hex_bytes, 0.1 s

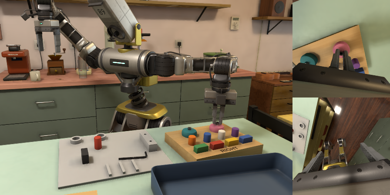R -423 85 1069, 0 100 0, -83 0 56, 110. L 277 332 868, 0 100 0, 98 0 -19, 12. Base. Camera 408, 0 27 96, 100 -1 0

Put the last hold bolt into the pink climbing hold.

8008008008008008000008008008007FD800820CD6800800800
